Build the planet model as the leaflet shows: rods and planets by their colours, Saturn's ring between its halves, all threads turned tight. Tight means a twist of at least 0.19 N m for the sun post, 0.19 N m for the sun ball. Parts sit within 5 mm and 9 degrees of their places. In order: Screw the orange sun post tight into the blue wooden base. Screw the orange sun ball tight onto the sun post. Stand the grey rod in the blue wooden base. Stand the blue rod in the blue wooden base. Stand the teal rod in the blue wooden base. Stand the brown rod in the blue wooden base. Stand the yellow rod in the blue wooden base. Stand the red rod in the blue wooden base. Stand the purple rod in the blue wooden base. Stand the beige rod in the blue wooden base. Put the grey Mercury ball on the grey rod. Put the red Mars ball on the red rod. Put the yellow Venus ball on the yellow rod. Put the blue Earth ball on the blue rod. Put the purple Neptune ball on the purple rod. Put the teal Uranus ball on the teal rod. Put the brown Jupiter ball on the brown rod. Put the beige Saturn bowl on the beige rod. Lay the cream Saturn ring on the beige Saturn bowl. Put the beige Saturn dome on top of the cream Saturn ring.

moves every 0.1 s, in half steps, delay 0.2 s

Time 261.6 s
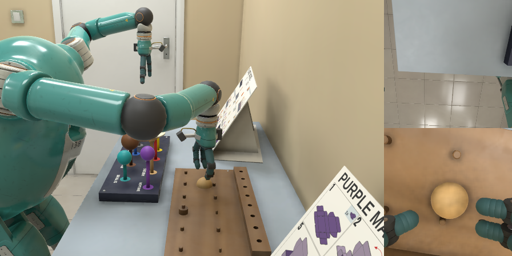C519 R514617493500600500476500597051t500465633i512533632m488533632e479554427 L456570625500600500499500400126t500575645i512426647m488426647e388532647

Rt500501499i500501500m500500501
Rm500501500
R500500500t500502497
R502504502
R502510502
R500512502
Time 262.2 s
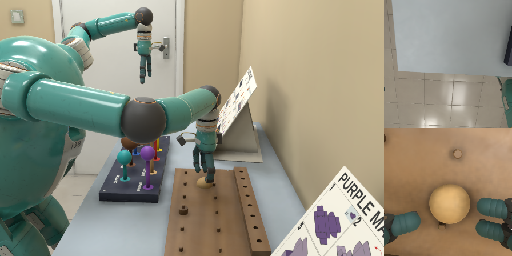C519 R514618493500600500476500597050t500466631i512533632m488533632e479555427 L456570625500600500499500400126t500575645i512426647m488426647e388532647

R500512500
R500512500
R500512502e502498502
R500512502
R502512500
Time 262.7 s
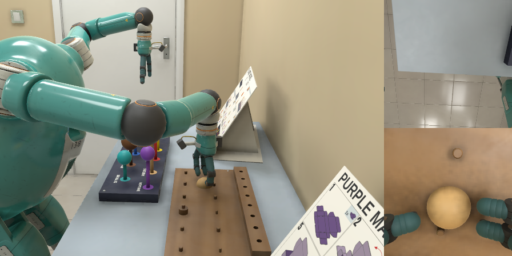C519 R514622494500600500476500597050t500466631i512533632m488533632e479556428 L456570625500600500499500400126t500575645i512426647m488426647e388532647

R500512500
R500512500
R500512500
R500510500
hold
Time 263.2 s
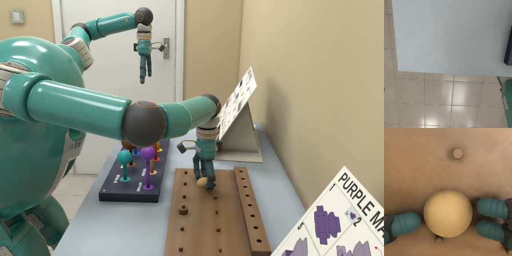C519 R514625494500600500476500597050t500466631i512533632m488533632e479557428 L456570625500600500499500400126t500575645i512426647m488426647e388532647

R500500500i500500501
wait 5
Rt500505499i500495499m500495499
hold
Rm500495499
Rt500502499i500497499m500495499
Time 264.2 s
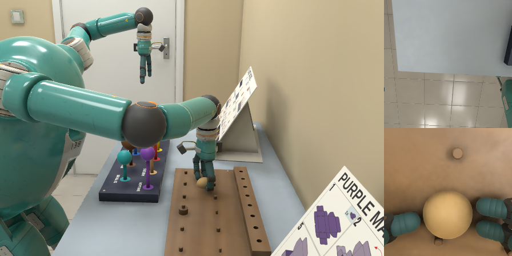C519 R514625494500600500476500597049t500467631i512533632m488533632e479557428 L456570625500600500499500400126t500575645i512426647m488426647e388532647

Rt500507499i500494499m500495499
Rm500495500
R500502500t500500499i500499500m500499500
R500506500t500504498i500496498m500496499
R500508500t500509496i500492497m500492497
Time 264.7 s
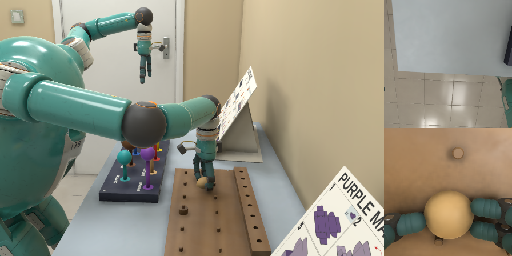C519 R514625494500600500476500597039t500472630i512528632m488527631e479557428 L456570625500600500499500400126t500575645i512426647m488426647e388532647

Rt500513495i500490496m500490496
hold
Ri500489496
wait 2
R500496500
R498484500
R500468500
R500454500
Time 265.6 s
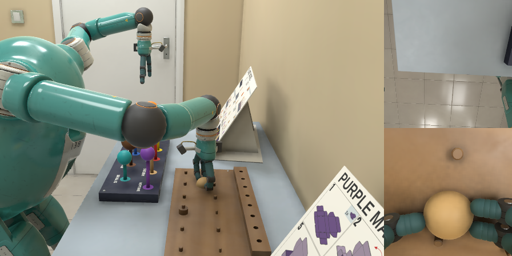C519 R514625494500600500476500597039t500471630i512527631m488527631e479558428 L456570625500600500499500400126t500575645i512426647m488426647e388532647

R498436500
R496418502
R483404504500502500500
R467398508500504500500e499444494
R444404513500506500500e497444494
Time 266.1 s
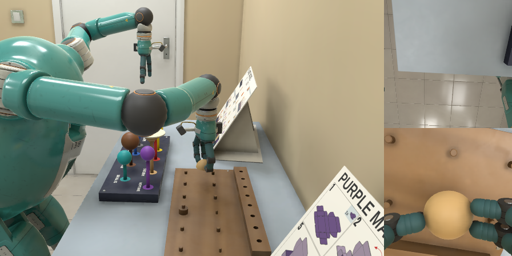C519 R513606494500600500476500597038t500471630i512527631m488527631e479548427 L456570625500600500499500400126t500575645i512426647m488426647e388532647

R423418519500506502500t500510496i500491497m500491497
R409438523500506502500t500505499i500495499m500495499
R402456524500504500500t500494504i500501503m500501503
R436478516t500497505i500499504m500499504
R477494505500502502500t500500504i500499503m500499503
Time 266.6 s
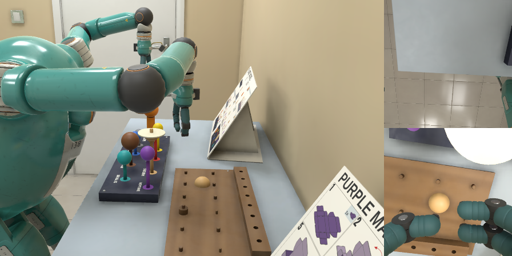C519 R495587498500600500481500598013t500485625i512516627m488515627e479538425 L456570625500600500499500400126t500575645i512426647m488426647e388532647

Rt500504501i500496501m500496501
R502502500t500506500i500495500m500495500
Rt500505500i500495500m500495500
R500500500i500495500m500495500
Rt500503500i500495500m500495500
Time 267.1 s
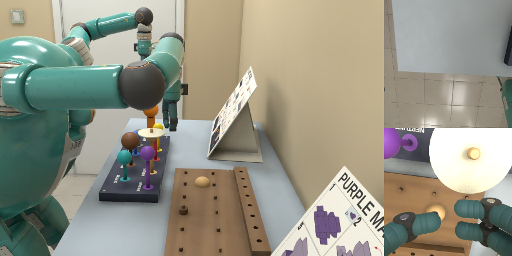C519 R489585500500600500482500598010t500486629i512513631m488513630e479537426 L456570625500600500499500400126t500575645i512426647m488426647e388532647

Rt500503500i500495500m500495500
Rt500498500i500501500m500501500
R510506497t500489500i500513500m500513500
R523514495t500480500i500519500m500519500
R539534493500498500500t500479502i500518501m500518501
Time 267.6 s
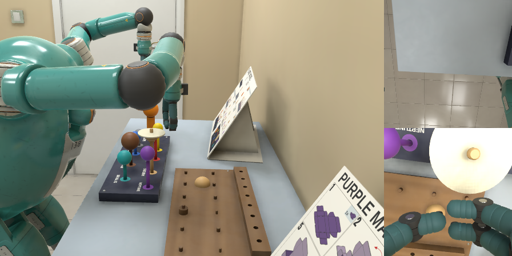C519 R489585500500600500482500598003t500488630i512508631m488508630e479537426 L456570625500600500499500400126t500575645i512426647m488426647e388532647

R552558490500496500500i500516501m500516501
R560578487500494500500
R564586488500494500500
R562588487500494498500
R556584489500496498500t500500499
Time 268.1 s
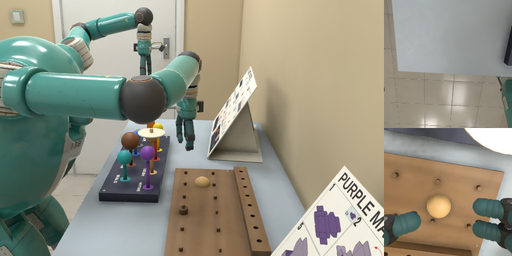C519 R502599497499600500479500598048t500466631i512531632m488531631e479544426 L456570625500600500499500400126t500575645i512426647m488426647e388532647

R541570491500496498500
R525554495e501520508
R512532497
R504512498
hold
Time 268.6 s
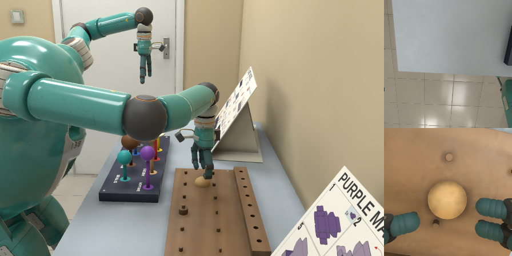C519 R513617495500600500476500597049t500466631i512532632m488532631e479554428 L456570625500600500499500400126t500575645i512426647m488426647e388532647

R500500500
hold
R500504500
R498508500
R496510500
R498510502
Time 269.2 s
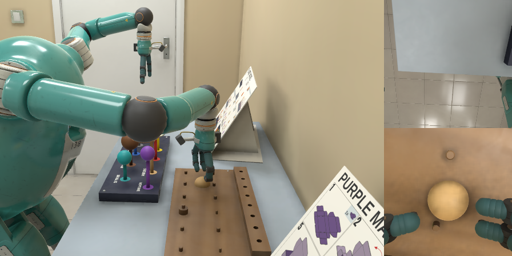C519 R513619495500600500476500597050t500466630i512532632m488532631e479555428 L456570625500600500499500400126t500575645i512426647m488426647e388532647

R498512500
R500512500
R500510500
R498510500
R498512500
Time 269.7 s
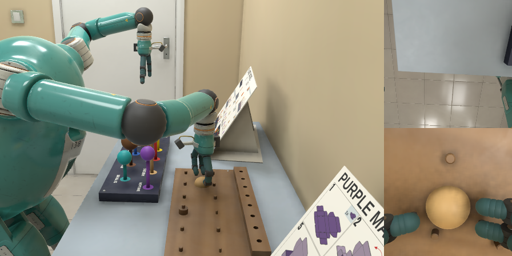C519 R513622495501600500476500597050t500466630i512532632m488532631e479556428 L456570625500600500499500400126t500575645i512426647m488426647e388532647

R500512500
R500512500
R500512500
R500510500498500500500
R502506500
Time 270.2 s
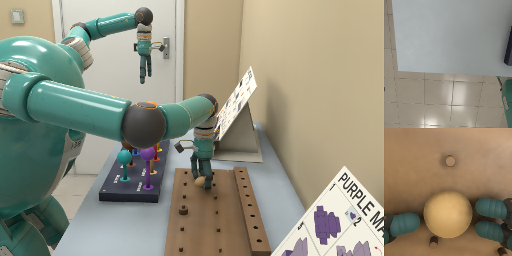C519 R512625495500600500476500597050t500466630i512532632m488532631e479558428 L456570625500600500499500400126t500575645i512426647m488426647e388532647

Ri500501501m500501501
R500500500500500500500
hold
Ri500502501
Ri500502501m500502501
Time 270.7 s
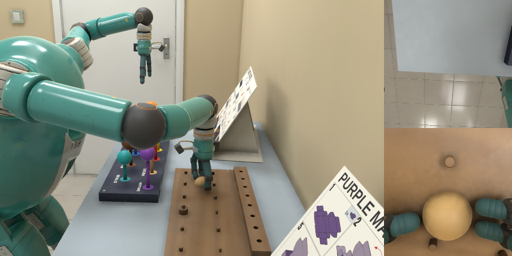C519 R512625495500600500476500597050t500466630i512532632m488533632e479558428 L456570625500600500499500400126t500575645i512426647m488426647e388532647

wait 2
Rt500505499i500496499m500496499
Ri500495499m500495499
hold
R502500498t500504500i500495500m500495500
Rt500506500i500495500m500495500
R500500500t500503500i500495500m500495500
R500502500t500503499i500498499m500498499
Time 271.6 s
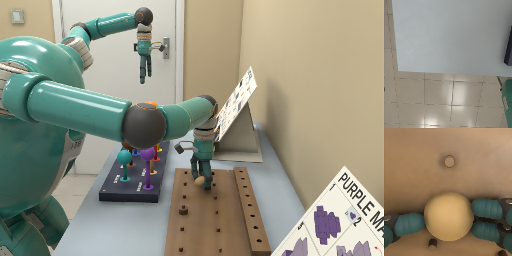C519 R513625495500600500476500597039t500471630i512527631m488528631e479558428 L456570625500600500499500400126t500575645i512426647m488426647e388532647

R500506500t500507496i500495497m500494497
Rt500512495i500491496m500491496
R500506500t500513495i500490496m500489496
Rt500513495
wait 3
R500496500
R500484500
R500468500
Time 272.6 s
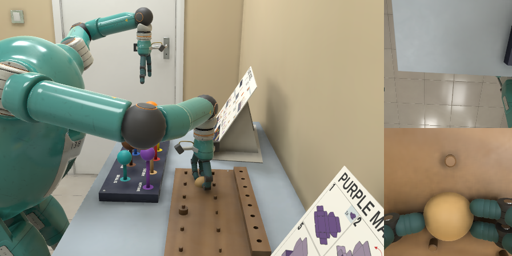C519 R513625495501600500476500597039t500471630i512527631m488527631e479558428 L456570625500600500499500400126t500575645i512426647m488426647e388532647

R500454500
R498438502
R494422501500502502500
R483406504500504502500
R469398506500504500500
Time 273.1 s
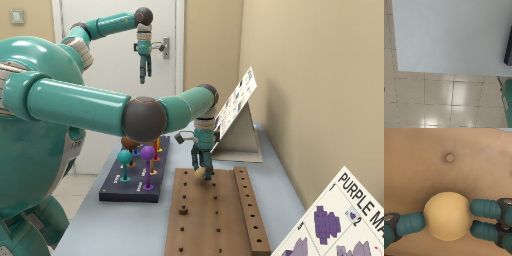C519 R512616495501600500476500597039t500471630i512527631m488527631e479554428 L456570625500600500499500400126t500575645i512426647m488426647e388532647

R448404512500504500500e499446494
R430418516500506502500e497450496
R411436521500506502500
R403452522500506500500
R401470522
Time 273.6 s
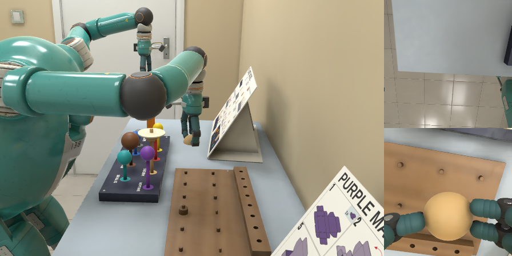C519 R502591497500600500480500598039t500471630i512527631m488527631e479541426 L456570625500600500499500400126t500575645i512426647m488426647e388532647

R407478521500504502500
R427492517
R450504512500502502500
R475506507
R492504503
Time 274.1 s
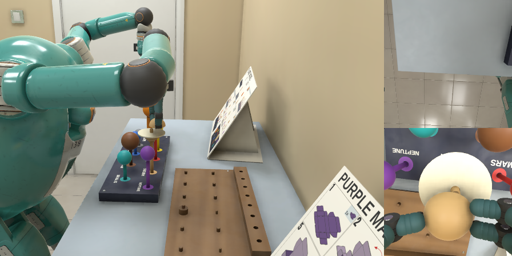C519 R476583503500600500484500599039t500471630i512527631m488527631e479536429 L456570625500600500499500400126t500575645i512426647m488426647e388532647

hold
hold
hold
R502504500
R504508500
R502512500
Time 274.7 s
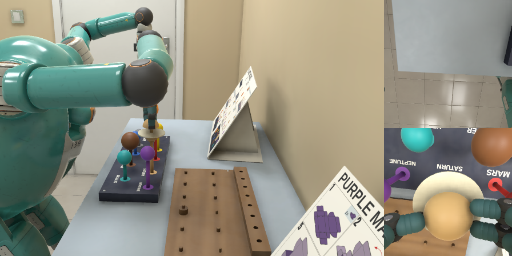C519 R474584503499600500484500599039t500471630i512527631m488527631e480536430 L456570625500600500499500400126t500575645i512426647m488426647e388532647

R500512500
R500512500
R500512500
R500512500
R500510498
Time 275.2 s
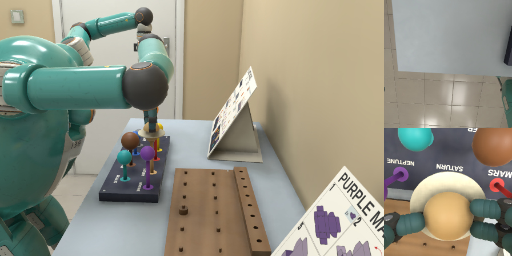C519 R474587503499600500484500599039t500471630i512527631m488527631e480538429 L456570625500600500499500400126t500575645i512426647m488426647e388532647

R500506498
hold
hold
Rt500511494i500492497m500491496
Rt500505498i500496499m500496499
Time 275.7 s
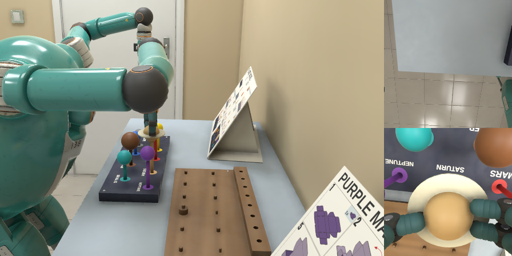C519 R474589503499600500484500599039t500471630i512527631m488527631e480539429 L456570625500600500499500400126t500575645i512426647m488426647e388532647

Rt500499500i500501500m500501500
Rt500498500i500502500m500502500
Rt500496500i500504500m500504500
Rt500495501i500504500m500505500
Rt500497500m500503500
Ri500502500
Rt500500499
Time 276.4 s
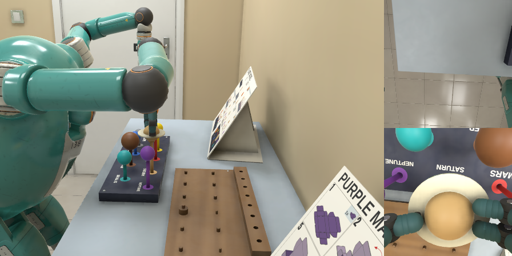C519 R474589503499600500484500599045t500468630i512530631m488530631e480539429 L456570625500600500499500400126t500575645i512426647m488426647e388532647

R500490500
R500478500e498480500
R500460500
R498446498
R496444479
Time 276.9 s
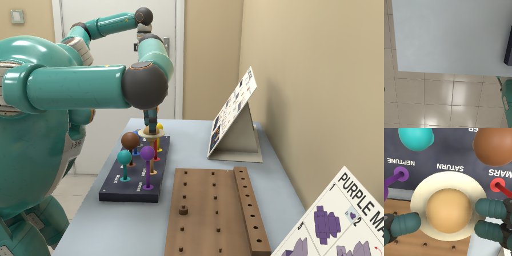C519 R474585503499600500484500599048t500467630i512532631m488532631e480537429 L456570625500600500499500400126t500575645i512426647m488426647e388532647

R495450455
R493458427e467466425
R489462408e449454407
R487466404500500500500
R489470408
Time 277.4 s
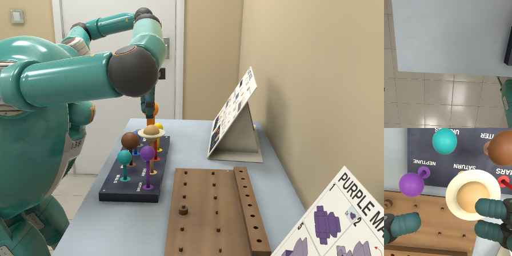C519 R473571489500600500484500599048t500467630i512532631m488532631e472526415 L456570625500600500499500400126t500575645i512426647m488426647e388532647

R493480425
R495484445
R496492469
hold
R500500498
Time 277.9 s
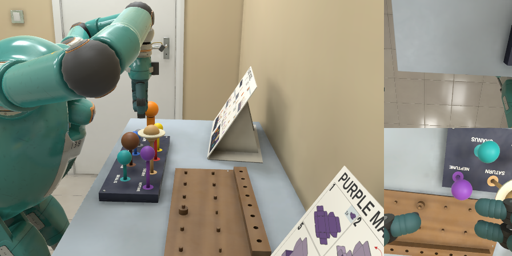C519 R471566472500600500484500599048t500467630i512532631m488532631e461525400 L456570625500600500499500400126t500575645i512426647m488426647e388532647

R502500500
hold
hold
hold
hold
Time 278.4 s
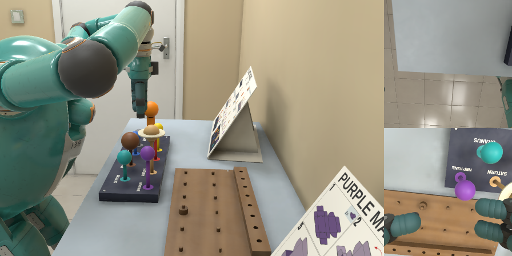C519 R471566471499600500484500599048t500467630i512532631m488532631e460524399 L456570625500600500499500400126t500575645i512426647m488426647e388532647

hold
hold
hold
hold
hold
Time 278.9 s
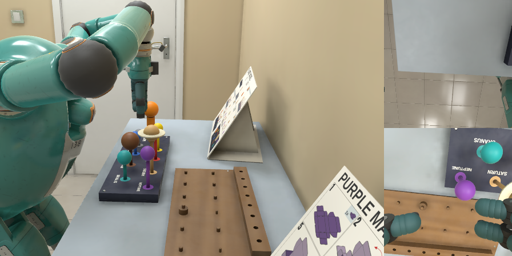C519 R471566471500600500484500599048t500467630i512532631m488532631e460524399 L456570625500600500499500400126t500575645i512426647m488426647e388532647

done
